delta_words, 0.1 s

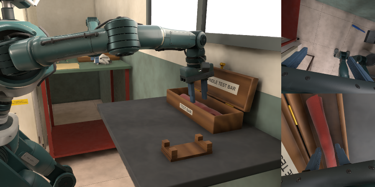R 210 263 822, 14 99 4, -93 14 -34, 39. L -271 205 1387, 0 100 0, 39 0 -92, 110. Base. Camera 328, 0 29 96, 100 1 0

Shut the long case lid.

R left 2 up 23 near 1 tipnear 2 ccw 5 tipright 3 L right 0 B500500500
